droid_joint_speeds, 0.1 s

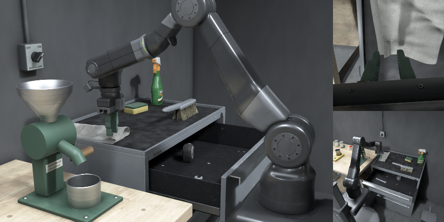R joints -5 46 66 0 69 -5, 654 -15 202, -1 0 -100, 18 -98 0, 28. Torso joints 485. Camera -150 1022 598, 48 -84 -25, -87 -49 -1

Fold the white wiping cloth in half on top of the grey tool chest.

[0.00, 0.07, 0.06, 0.00, -0.13, 0.00, 0.74, 0.000]
